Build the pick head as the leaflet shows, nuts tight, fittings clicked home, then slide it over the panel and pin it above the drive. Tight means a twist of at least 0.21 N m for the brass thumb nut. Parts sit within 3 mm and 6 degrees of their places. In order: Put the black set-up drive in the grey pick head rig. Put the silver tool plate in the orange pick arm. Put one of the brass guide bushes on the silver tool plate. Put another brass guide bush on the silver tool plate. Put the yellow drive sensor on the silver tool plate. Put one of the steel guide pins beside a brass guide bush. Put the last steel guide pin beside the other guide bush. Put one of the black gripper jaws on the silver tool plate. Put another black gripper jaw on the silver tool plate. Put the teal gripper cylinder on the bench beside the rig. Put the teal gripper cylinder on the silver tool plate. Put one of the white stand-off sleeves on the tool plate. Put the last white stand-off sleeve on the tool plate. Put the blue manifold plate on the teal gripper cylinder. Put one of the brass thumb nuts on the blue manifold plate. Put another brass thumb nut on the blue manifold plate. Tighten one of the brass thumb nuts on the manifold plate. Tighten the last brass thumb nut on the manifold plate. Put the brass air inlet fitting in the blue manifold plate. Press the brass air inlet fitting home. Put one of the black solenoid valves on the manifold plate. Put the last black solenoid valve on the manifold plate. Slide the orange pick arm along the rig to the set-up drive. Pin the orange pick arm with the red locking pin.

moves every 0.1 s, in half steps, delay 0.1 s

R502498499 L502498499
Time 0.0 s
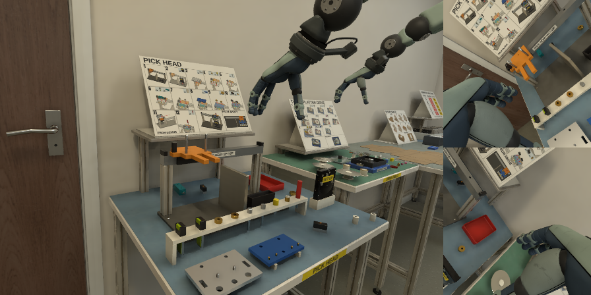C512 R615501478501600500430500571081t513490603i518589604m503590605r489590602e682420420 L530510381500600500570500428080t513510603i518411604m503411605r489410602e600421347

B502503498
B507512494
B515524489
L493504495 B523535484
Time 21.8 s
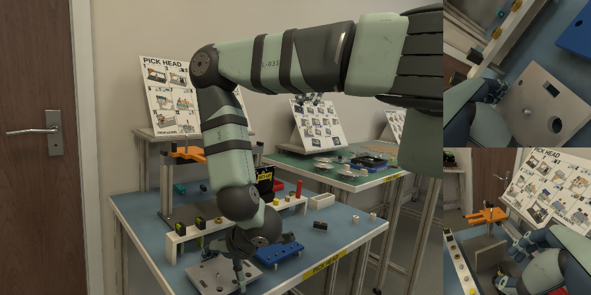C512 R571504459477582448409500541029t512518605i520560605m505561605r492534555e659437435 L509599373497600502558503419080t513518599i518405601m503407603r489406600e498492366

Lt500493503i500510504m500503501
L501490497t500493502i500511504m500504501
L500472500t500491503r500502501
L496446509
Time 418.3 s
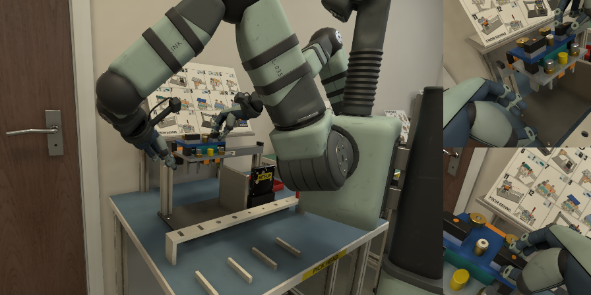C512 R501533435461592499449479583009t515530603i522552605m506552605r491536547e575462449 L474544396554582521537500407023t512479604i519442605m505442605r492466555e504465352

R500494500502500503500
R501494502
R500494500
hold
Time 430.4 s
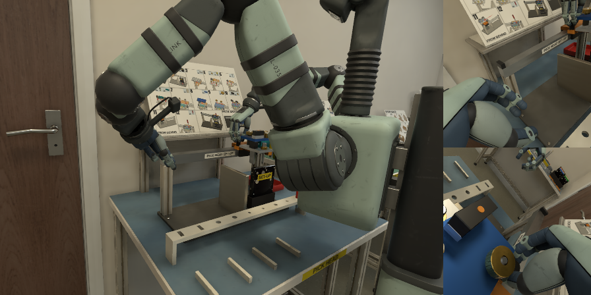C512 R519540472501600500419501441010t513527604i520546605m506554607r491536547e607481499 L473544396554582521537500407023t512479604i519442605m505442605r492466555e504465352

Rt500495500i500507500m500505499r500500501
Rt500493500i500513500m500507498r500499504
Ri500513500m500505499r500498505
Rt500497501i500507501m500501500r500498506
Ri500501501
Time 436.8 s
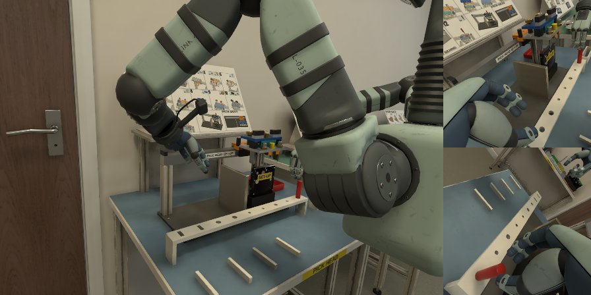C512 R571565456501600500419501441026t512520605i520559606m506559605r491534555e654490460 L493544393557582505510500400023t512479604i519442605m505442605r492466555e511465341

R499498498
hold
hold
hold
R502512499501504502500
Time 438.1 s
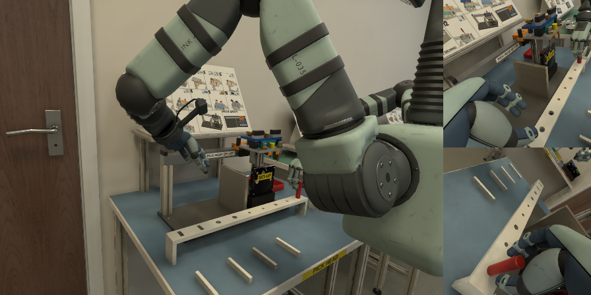C512 R571574456501600500415501447026t512520605i520559606m506559605r491534555e653494463 L493544393557582505510500400023t512479604i519442605m505442605r492466555e511465341

hold
Rt500504500i500495500m500496500
Rt500506500i500493500m500495500
Rm500494500
Rt500506500i500493500m500494500
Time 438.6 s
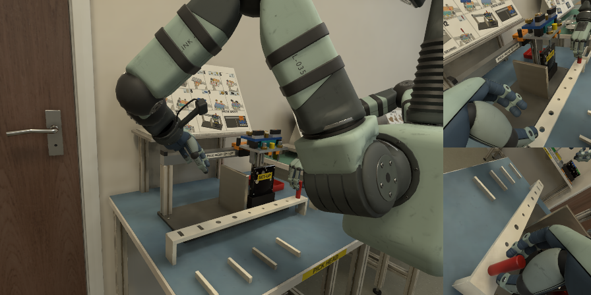C512 R571574456501600500415501447019t512523605i520555606m506556605r491534555e653494463 L493544393557582505510500400023t512479604i519442605m505442605r492466555e511465341

Rt500505500m500494500
Rt500502499i500497499m499499499
Rt501507497i499496498m499498498r500500499
Rt501512496i499495498m499497498r500500498
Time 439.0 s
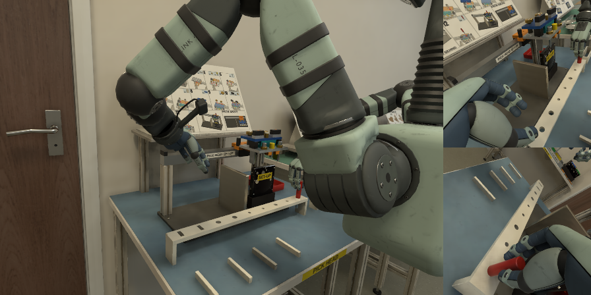C512 R571574456501600500415501447011t512527605i520550606m506551606r491534555e653494463 L493544392557582505510500400023t512479604i519442605m505442605r492466555e511465341

R500488500t502512496i499494498m500496498
R500466500i499493497m500495498r500500498
R501442497t502511496i498492497r500500498
R501420497m500494498r500500498
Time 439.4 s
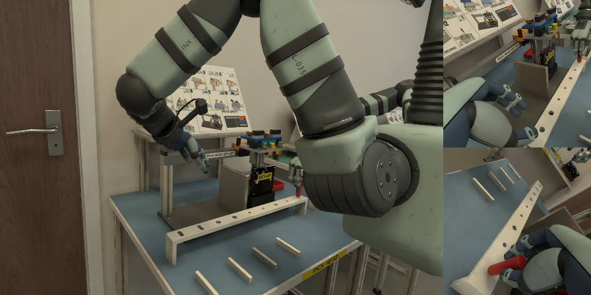C512 R571572456501600500415501447008t512529604i521550605m505551605r491534553e654493462 L493544393557582505510500400023t512479604i519442605m505442605r492466555e511465341

R504414507r500500498
R508420521t501512496r500500498
R510424541500506500500r500500498
R510424561500518500500r500501498e511488487
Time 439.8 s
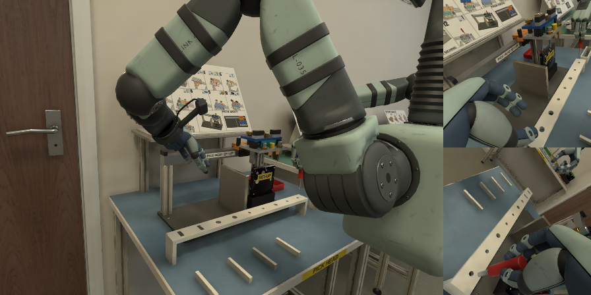C512 R572555458501600501415501447008t513529604i520550605m505550605r491534551e657487457 L493544392557582505510500400023t512479604i519442605m505442605r492466555e511465341

R502422575500530500500t502513496r500501498
R492422581500538500500
R477426580502542499500
R462430578502546499500r500501499
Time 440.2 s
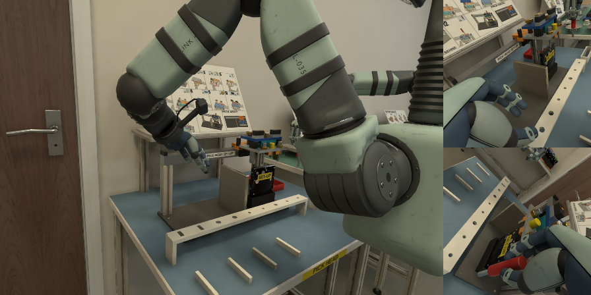C512 R572539473501600500407501465008t512529604i520550605m505550605r491535548e658484454 L493544393557582505510500400023t512479604i519442605m505442605r492466555e511465341

R446436571500550500500
R431440564500554500500
R419450552503558501500
R411460538503560501500
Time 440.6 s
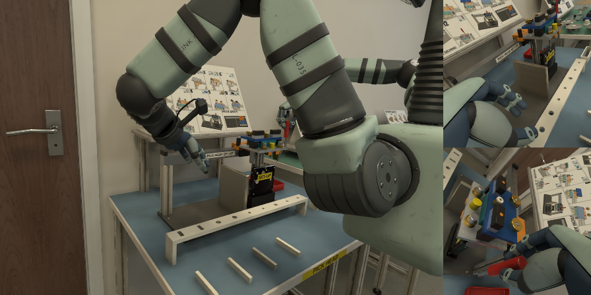C512 R559524489501600500400501504008t513529604i520550605m505550605r491536547e641477452 L493544393557582505510500400023t512479604i519442605m505442605r492466555e511465341

R407472524503560501500
R407482508503560501500
R413496493501560502500
R421506479501558502500
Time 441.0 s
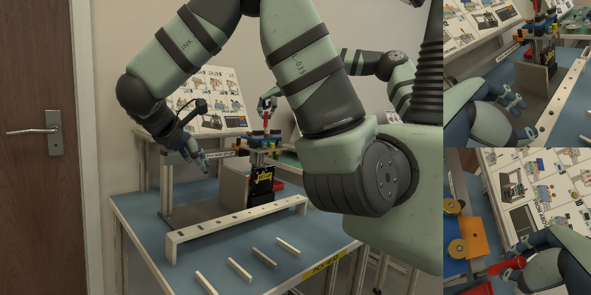C512 R539519493501600500411501546008t513529604i520550605m505550605r491536547e620474448 L493544393557582505510500400023t512479604i519442605m505442605r492466555e511465341

R436512473503554501500 L503498498
R456516472502548499500
R476514479500536500500
R492512486501524502500
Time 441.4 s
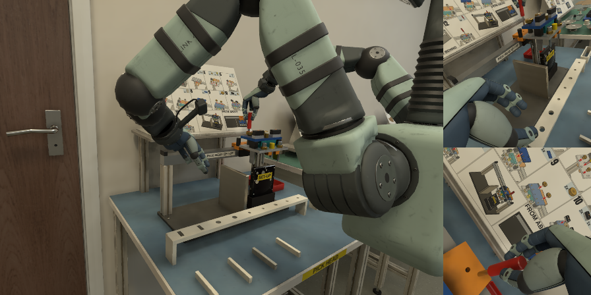C512 R527522488501600500434501575008t513529604i520550605m505550605r491536547e606474441 L493544392557582505510500400023t512479604i519442605m505442605r492466555e511465341

R501506495501514502500
R503502498
hold
hold
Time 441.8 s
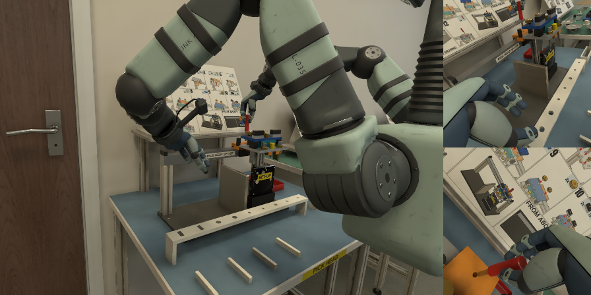C512 R526524487500600500441500581008t513529604i520550605m505550605r491536547e604474440 L493544392557582505510500400023t512479604i519442605m505442605r492466555e511465341

hold
hold
hold
R507500500e498506508
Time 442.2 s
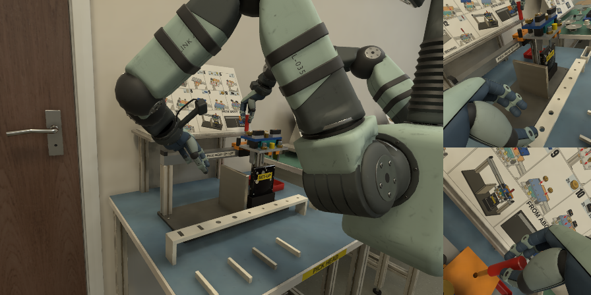C512 R526524487500600500441500581008t513529604i520550605m505550605r491536547e604474440 L493544392557582505510500400023t512479604i519442605m505442605r492466555e511465341

hold
Rt501512496m500493497
hold
hold
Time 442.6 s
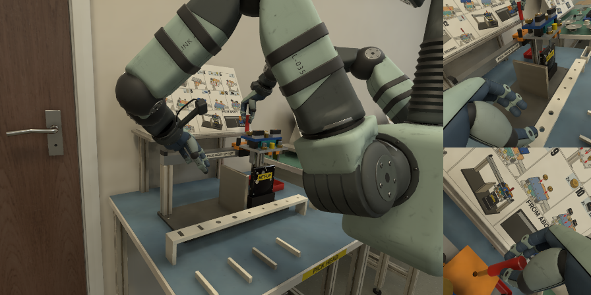C512 R526524487500600500441500581008t512529604i520550605m505550605r491536547e605475441 L493544392557582505510500400023t512479604i519442605m505442605r492466555e511465341

R502500496502500499500
R500502493503500498500
R498504492505500497500
R499504494
